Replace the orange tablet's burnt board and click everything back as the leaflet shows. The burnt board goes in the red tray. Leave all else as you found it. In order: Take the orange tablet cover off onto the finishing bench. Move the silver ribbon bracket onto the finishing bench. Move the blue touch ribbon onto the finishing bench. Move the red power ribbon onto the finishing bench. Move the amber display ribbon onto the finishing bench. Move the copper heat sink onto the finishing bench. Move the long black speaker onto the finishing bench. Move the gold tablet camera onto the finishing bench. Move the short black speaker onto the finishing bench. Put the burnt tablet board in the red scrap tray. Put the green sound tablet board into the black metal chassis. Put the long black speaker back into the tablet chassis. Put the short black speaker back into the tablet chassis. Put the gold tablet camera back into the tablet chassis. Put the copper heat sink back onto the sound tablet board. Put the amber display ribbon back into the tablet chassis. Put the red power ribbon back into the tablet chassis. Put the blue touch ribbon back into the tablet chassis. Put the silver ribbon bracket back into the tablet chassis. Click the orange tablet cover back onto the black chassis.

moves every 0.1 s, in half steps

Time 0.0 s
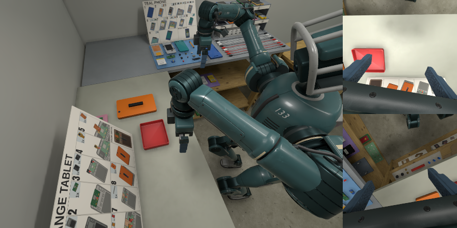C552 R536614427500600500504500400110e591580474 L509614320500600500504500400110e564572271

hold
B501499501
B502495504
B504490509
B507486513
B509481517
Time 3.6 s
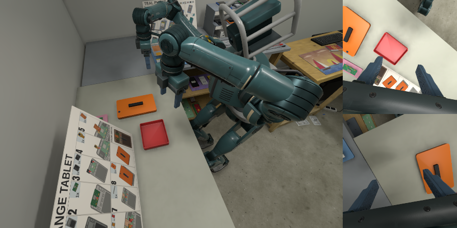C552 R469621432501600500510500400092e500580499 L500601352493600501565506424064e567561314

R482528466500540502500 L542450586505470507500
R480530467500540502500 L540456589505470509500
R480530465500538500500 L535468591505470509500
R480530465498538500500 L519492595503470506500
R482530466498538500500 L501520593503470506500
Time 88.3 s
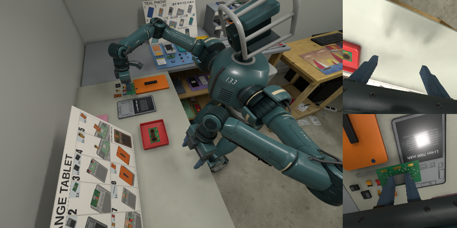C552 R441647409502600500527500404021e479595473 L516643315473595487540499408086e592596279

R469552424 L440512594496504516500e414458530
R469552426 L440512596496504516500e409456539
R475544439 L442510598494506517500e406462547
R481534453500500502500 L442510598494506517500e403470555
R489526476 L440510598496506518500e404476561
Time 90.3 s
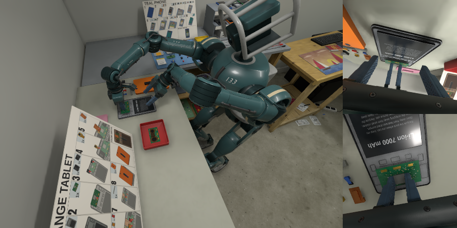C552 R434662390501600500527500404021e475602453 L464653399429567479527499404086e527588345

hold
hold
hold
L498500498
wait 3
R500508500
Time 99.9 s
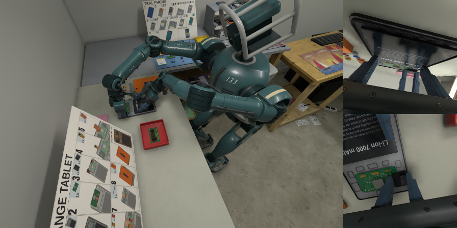C552 R437664380500600499526499403026e476604444 L453661396428566480527500404086e524596345

R506520497
hold
R507518495
R504512497
R502508498
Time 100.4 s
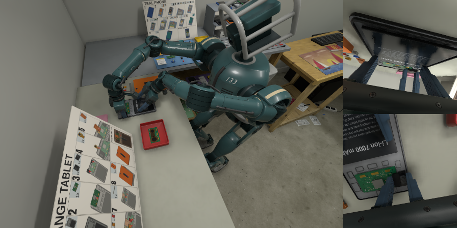C552 R437664380500600500526500403026e476604444 L452661396428566480527500404086e524596345

R500502500
R500498500
hold
hold
R500498500500500500510
R500498500500500500507
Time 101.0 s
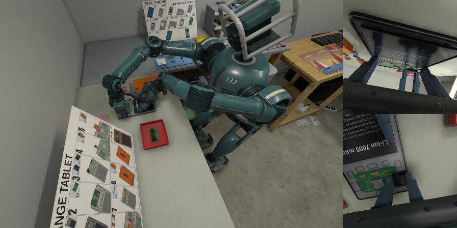C552 R437664380500600500526500403026e476604444 L452661396428566480527500404086e524596345

hold
hold
R498498500
R498488500
R497484512
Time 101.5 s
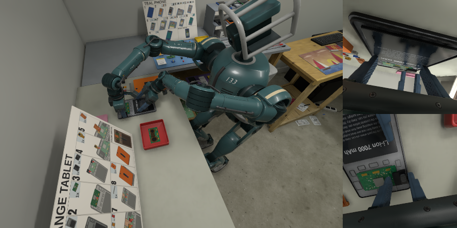C552 R437662380500600500526500404033e476603444 L452661396428566480527500404086e524596345

R492488535500500498503
R484492563
R478492586
R476492600
R475494606
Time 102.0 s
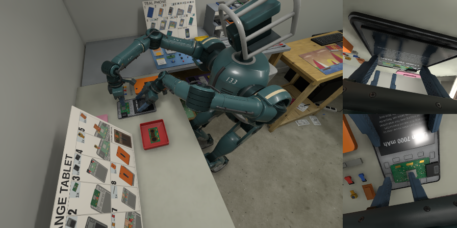C552 R432659400500600500526500403036e475601459 L452661396428566480527500404086e524596345

R476496604e511494580
R476500604e513496574
R478502604e516500570
R478506604
R476508604
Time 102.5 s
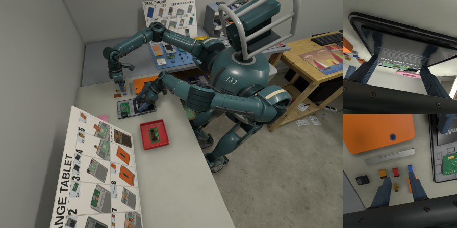C552 R426659428501600500526500404036e479601479 L452661396428566480527500404086e524596345

R476510604
R479510594
R483510575
R488512547
R493516521
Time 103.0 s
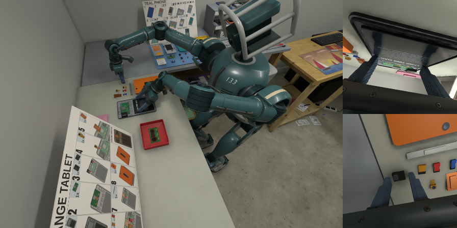C552 R422661447501600500526500404036e482605491 L452661396428566480527500404086e524596345

R495514505
R498508500
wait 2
R498502500
R498506500
R500510498
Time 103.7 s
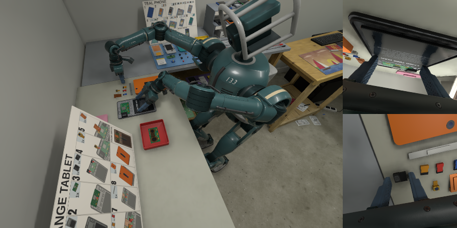C552 R422663447501600500526500403036e482606491 L452661396428566480527500404086e524596345

R500512498
R500510500
R498506500
hold
R498502500500500498464
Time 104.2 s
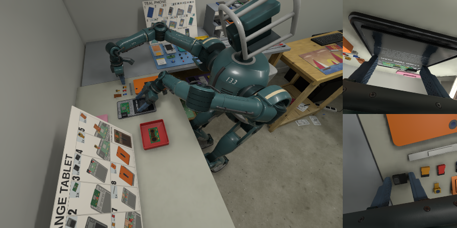C552 R422665447501600500526500403036e482606491 L452661396428566480527500404086e524596345

hold
R498502500500500500500
hold
hold
hold
R500492500
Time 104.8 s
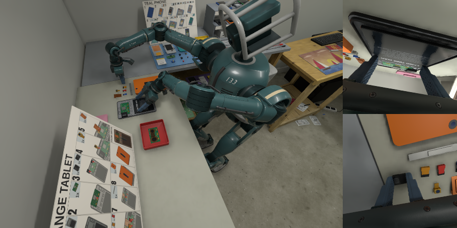C552 R422665447501600500526500403026e482606491 L452661396428566480527500404086e524596345

R500484496
R503482476
R506484452
R511484425e487478458
R515482405e484476446
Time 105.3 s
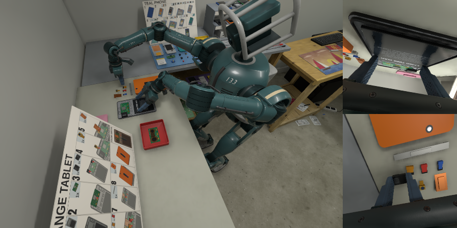C552 R424660438501600500526500403026e481603486 L452661396428566480527500404086e524596345

R518486397
R519494395
R519504395
R518510397
R514514415
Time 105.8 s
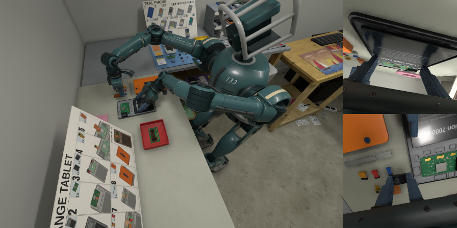C552 R429659410501600501526500403026e476601468 L452661396428566480527500404086e524596345

R510514437
R504518466
R501518488
R498512500
hold
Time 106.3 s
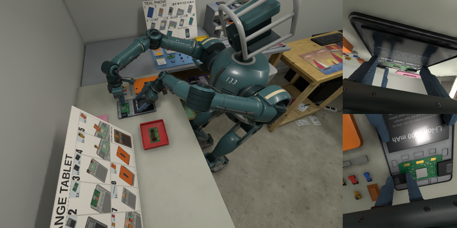C552 R431662402501600500526500403026e475603462 L452661396428566480527500404086e524596345

hold
R498506500
R498510500
R498510498
R498508500
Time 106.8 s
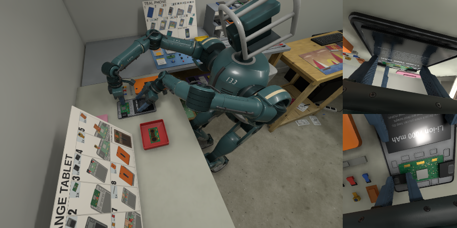C552 R431664402501600500526500403026e475604461 L452661396428566480527500404086e524596345

R496508500
R496512500
R498518500
R498524502
R500524504
R501524508
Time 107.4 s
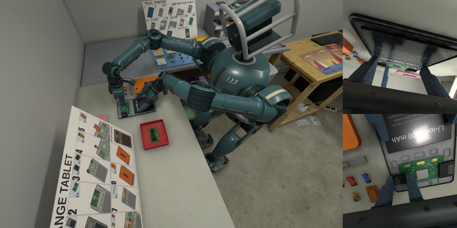C552 R431664402500600500526500404026e475604462 L453661395428566480527500404086e524596345

hold
R501520508
R499514506
R498510502
R498504502 L502516500
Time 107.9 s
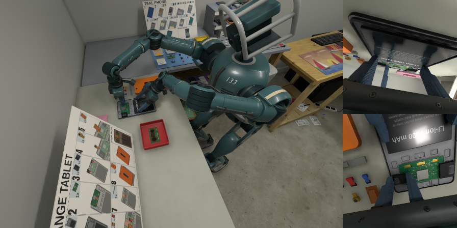C552 R431664402501600500526499404026e475604462 L452661396428566480527500404086e524596345

R498500500
hold
hold
R498500500502500500510
R498500500502500500507
hold
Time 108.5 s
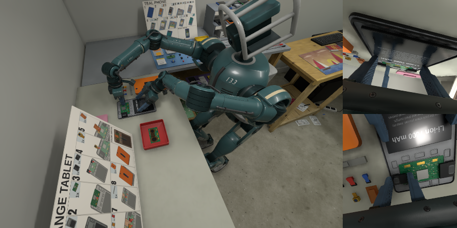C552 R431664402501600500526500404034e475604462 L452661396428566480527500404086e524596345

hold
R498496500
R498488500
R493484509
R483484526
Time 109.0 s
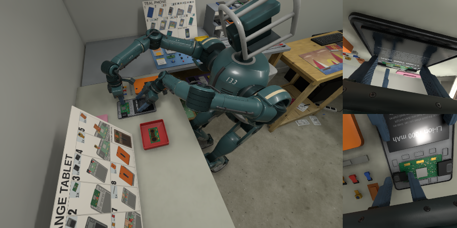C552 R430661402501600501526500404033e475603462 L453661396428566480527500404086e524596345

R470486547500502500487e504492521
R458488563e505494527
R453496573e505500529
R451506577
R455514569
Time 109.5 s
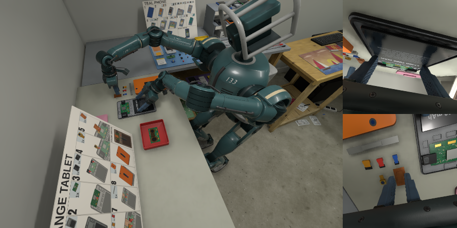C552 R420659418501600500526500403020e476603468 L452661396428566480527500404086e524596345

R465518556
R478518534
R488518515
R496514503
R498508500
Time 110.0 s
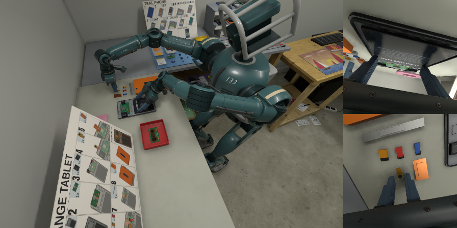C552 R415663427501600501526500403020e475606470 L452661396428566480527500404086e524596345

hold
hold
R500506498
R500510498
R498512500
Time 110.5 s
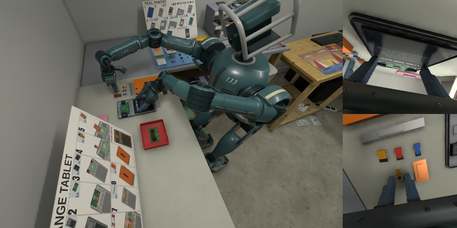C552 R415664426501600501526501403020e475606470 L452661396428566480527500404086e524596345

R498508500
hold
R500502500500498500480
R498502500
R498502500
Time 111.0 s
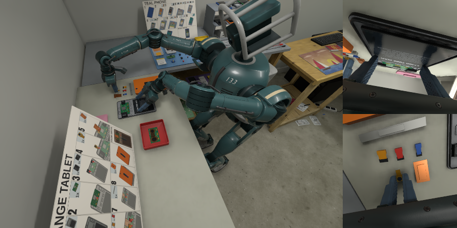C552 R415665426501600501526501404012e475606470 L452661396428566480527500404086e524596345

hold
hold
hold
R498494500
R500484496
R505480476
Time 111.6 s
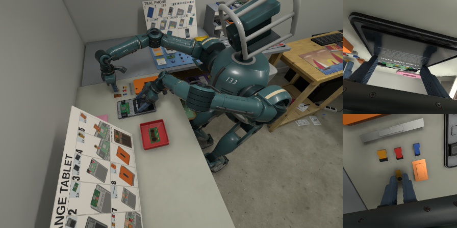C552 R415663426501600501526500404012e475606470 L452661396428566480527500404086e524596345

R511482455
R521482428
R527482409
R528488399
R528494399
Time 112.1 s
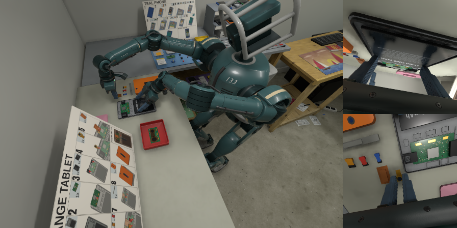C552 R422658404501600501526501404012e475603458 L452661396428566480527500404086e524596345

R530502399
R530508403498502500500e505498428
R524514418
R515516439
R508518467
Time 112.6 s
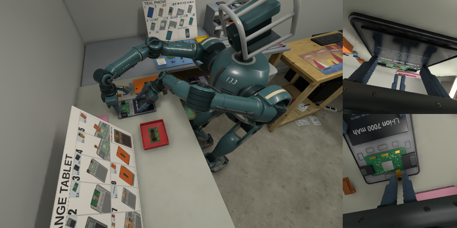C552 R429661383501600500526500403012e476604441 L452661396428566480527500404086e524596345

R501518488
R498512500
hold
hold
R498506500
R498508500
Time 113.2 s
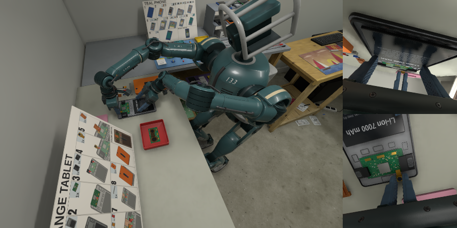C552 R429663383501600500526500403012e476605440 L453661396428566480527500404086e524596345

R498510500
R498508500
R498510500
R498512500
R498518502
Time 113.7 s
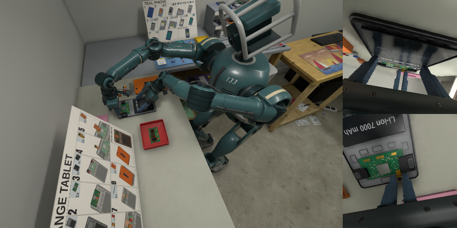C552 R429664383501600500526500403012e476606441 L453661396428566480527500404086e524596345

R500522502
R501524506
R503524508
R503522508
R503518508
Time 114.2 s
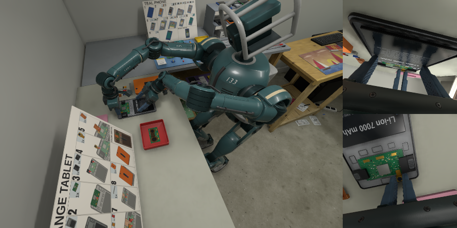C552 R429664383500600499526499403012e475606442 L453661395428566480527500404086e524596345

R501514506
R500508504
R500504502
R498500502
R498498502
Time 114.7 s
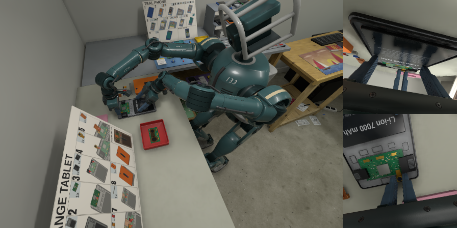C552 R429664383501600500526499403012e476606441 L452661396428566480527500404086e524596345

hold
hold
R498498502502500500510
R498498502502500500506
hold
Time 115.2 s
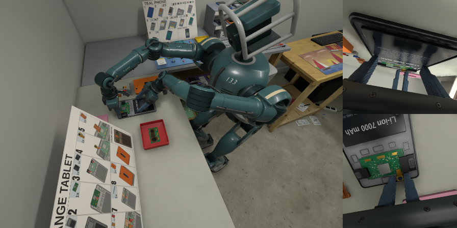C552 R429664383501600501526500403018e476606441 L453661396428566480527500404086e524596345

hold
R500498500
R500490500
R495484511500500502504
R486484533498500504500
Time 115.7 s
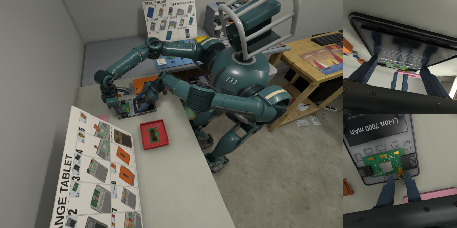C552 R428661385500600501526501403022e476605441 L452661395428566480527500404086e524596345

R477486562497500508500
R469488587497500512500
R466496599496500514500
R464504602496500514500
R467510593499500512500e510498582
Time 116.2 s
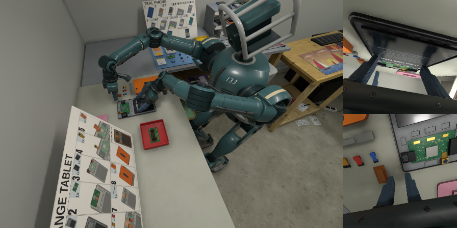C552 R420660408488599497526500403022e475602464 L452661396428566480527500404086e524596345

R473512573499500510500e511498562
R482516546
R491518521500500502500
R497516506
hold
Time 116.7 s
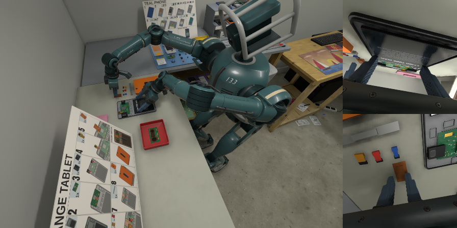C552 R417663417485599497526501403022e477603473 L452661396428566480527500404086e524596345

hold
hold
R501502494
R503504492500498500500
R503508494
R500510498
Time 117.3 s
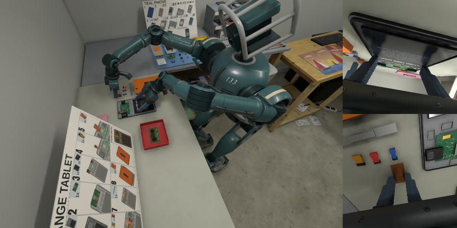C552 R418663416484599496527501404022e477603473 L452661396428566480527500404086e524596345

R498510500
hold
R498504500
R498502500500500498478
hold
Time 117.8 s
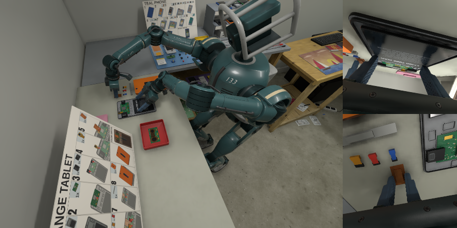C552 R418665416485599496527501404016e476604473 L452661396428566480527500404086e524596345

hold
hold
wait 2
R500494500
R500484496
R506480483500500498500
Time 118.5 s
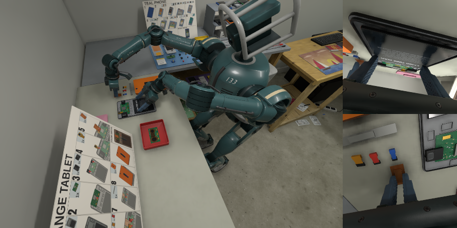C552 R418663415485599497527501404013e476603473 L452661396428566480527500404086e524596345

R514482465501500494500
R523484444503500488500
R529484427504500486500
R534492417504500486500
R534502419504502486500
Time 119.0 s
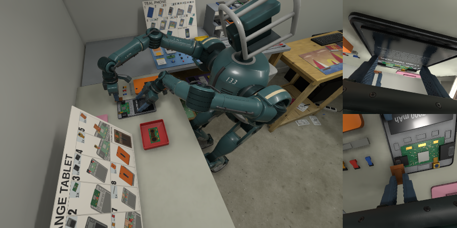C552 R425658400494600499527500404013e475602459 L453661396428566480527500404086e524596345

R528510433504502486500
R520514452503500490500
R509516475
R501518492
R498512500498500500500
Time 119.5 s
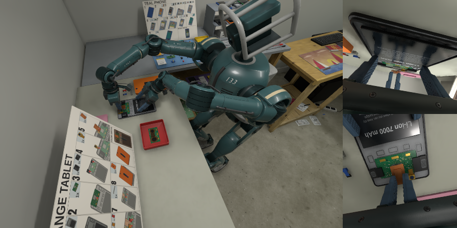C552 R429661389501600501526501403013e475604448 L452661396428566480527500404086e524596345

hold
hold
hold
R498504500
R496506502
R496508502
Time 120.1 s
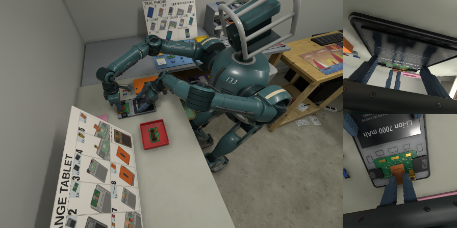C552 R429662389501600500526500403013e475605448 L452661396428566480527500404086e524596345

R498508500
R500510500
R498512500
R500518500
R500524498
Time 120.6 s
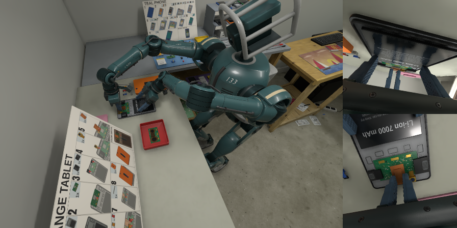C552 R429663389501600500526500403013e475605448 L453661396428566480527500404086e524596345

R504526497
R507526495
R507524495e500502496
R507522495
R504516497
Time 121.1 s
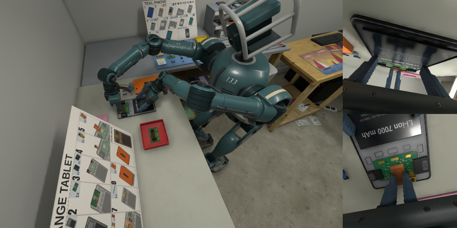C552 R429663389499600500525500403013e475604449 L453661396428566480527500404086e524596345

R502508498
R500504498
R500500498
R500498498
hold
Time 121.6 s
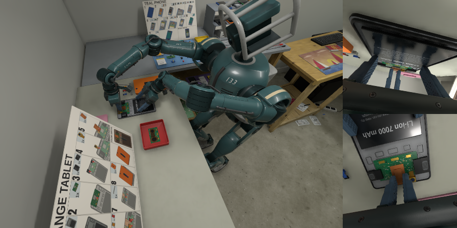C552 R429663389501600501526500403013e475604448 L452661396428566480527500404086e524596345

hold
hold
R498496500
R498492500
R498496500
R498504500500502500500
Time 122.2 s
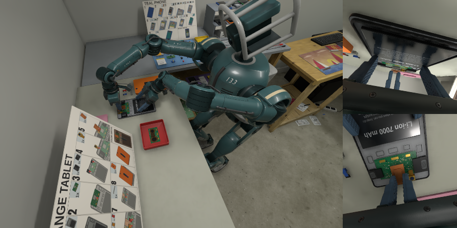C552 R429662389501600500526500403013e475604448 L453661396428566480527500404086e524596345

R498508500
R498508500
R498510502
R498514502
R500518500
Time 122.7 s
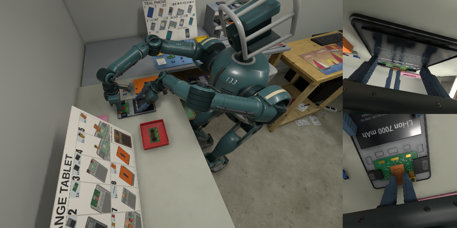C552 R429663390501600500525500403013e475604448 L453661396428566480527500404086e524596345

R500524500
R502526504
R503524506
R503522508
R503520508
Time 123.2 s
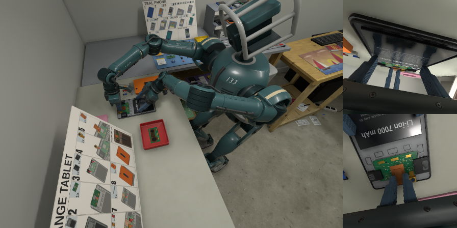C552 R429664390500600499525499403013e475604449 L453661395428566480527500404086e524596345

R503512504
R502504502
R500498500
R500494500
hold
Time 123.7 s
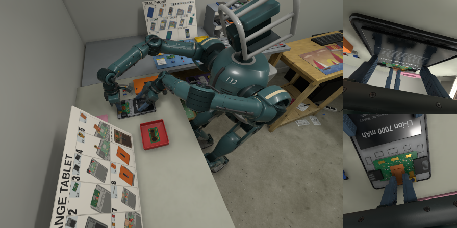C552 R429663390501600500525500403013e475604449 L452661396428566480527500404086e524596345

hold
hold
R500494502500500498510
R500494502500500498504
hold
hold
